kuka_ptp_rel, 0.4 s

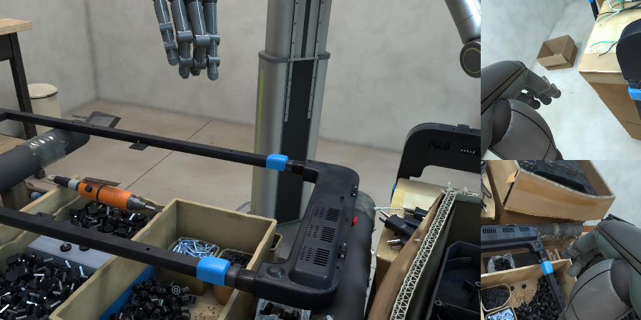R joints -16 100 122 66 -41 43, 486 -555 435, 0 0 -100, 100 0 0, 106, tips 18 -13 147, 22 124 148, 4 99 146, -15 107 145, -33 116 126. L joints 31 12 95 9 -88 10, 729 265 293, 0 0 -100, -100 0 0, 114, tips 18 13 147, 25 -124 148, 5 -124 149, -15 -125 145, -33 -123 122. Torso joints 830. Camera 1112 -763 596, -81 38 -46, 41 91 4

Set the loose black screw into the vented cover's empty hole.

R: GRIP(81.0)
R: SET_index({index_x -1.6, index_y 0.0, index_z -1.0})
R: SET_middle({middle_x 2.2, middle_y -21.1, middle_z -37.9})
R: SET_ring({ring_x 2.9, ring_y -28.9, ring_z -57.1})
R: SET_little({little_x 6.0, little_y -51.1, little_z -57.9})
